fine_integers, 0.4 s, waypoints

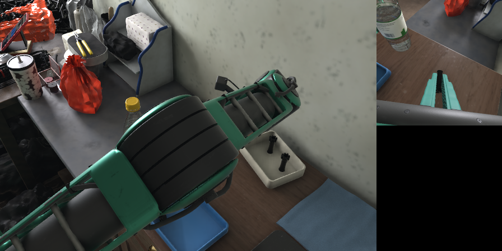R 608 506 39, -53 25 -81, 40 92 2, 13. Camera 636 -154 720, -7 71 -70, 99 10 0
60840,50582,3868,-5082,-24711,-1859,1290

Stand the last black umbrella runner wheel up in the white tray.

65404,49241,8718,-2295,-28858,-2490,0
